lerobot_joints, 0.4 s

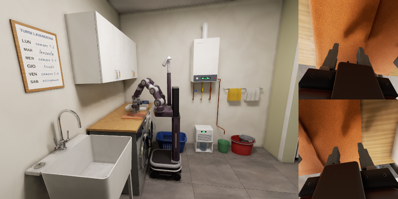R joints -12 27 5 116 0 30 12, 417 -112 938, 2 0 -100, 1 -100 0, 46. L joints -21 26 14 106 -1 33 22, 420 52 937, 3 0 -100, 0 -100 0, 47. Torso joints 698. Base. Camera -97 1814 1484, 17 -97 -19, -99 -16 -3
{"right_j1.pos": -12.3, "right_j2.pos": 27.4, "right_j3.pos": 5.5, "right_j4.pos": 116.1, "right_j5.pos": -0.4, "right_j6.pos": 29.6, "right_j7.pos": 11.9, "right_grip.pos": 49, "left_j1.pos": -21.4, "left_j2.pos": 25.5, "left_j3.pos": 13.8, "left_j4.pos": 106.3, "left_j5.pos": -1.5, "left_j6.pos": 32.8, "left_j7.pos": 22.5, "left_grip.pos": 50, "t1.pos": 697.6, "forward.pos": 0.0, "left.pos": 0.0, "turn_left.pos": 0.0}

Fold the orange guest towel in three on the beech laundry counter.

{"right_j1.pos": -12.8, "right_j2.pos": 28.2, "right_j3.pos": 6.8, "right_j4.pos": 116.9, "right_j5.pos": -0.5, "right_j6.pos": 26.6, "right_j7.pos": 12.5, "right_grip.pos": 49, "left_j1.pos": -21.5, "left_j2.pos": 25.8, "left_j3.pos": 15.1, "left_j4.pos": 107.4, "left_j5.pos": -1.6, "left_j6.pos": 30.1, "left_j7.pos": 22.7, "left_grip.pos": 50, "t1.pos": 697.6, "forward.pos": 0.0, "left.pos": 0.1, "turn_left.pos": 0.0}
